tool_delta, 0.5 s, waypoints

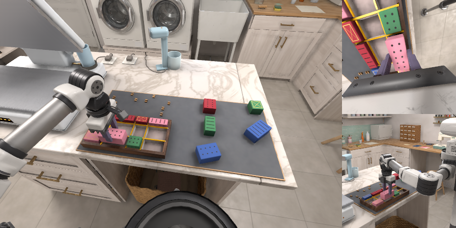R -215 481 332, 0 100 0, -16 0 -99, 42. Base. Head 9 49. Camera 1451, 0 75 66, 100 0 0

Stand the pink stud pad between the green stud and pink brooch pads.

R500499536500499499490 B500500500
